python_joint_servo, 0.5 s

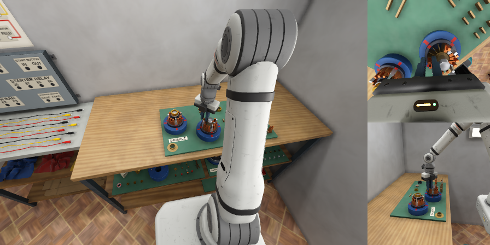R joints 8 22 115 0 43 36, 522 -63 106, 0 1 -100, -69 -72 0, 14. Torso joints 451. Base. Camera 1 137 680, 66 -11 -74, -17 -99 0
arm.servo_j([0.139, 0.392, 2.004, 0.007, 0.747, 0.621])
arm.gripper.move(0.014)
torso.move(0.451)
base.move(0.000, 0.000, 0.000)

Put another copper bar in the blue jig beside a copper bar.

arm.servo_j([0.171, 0.322, 1.956, 0.007, 0.867, 0.625])
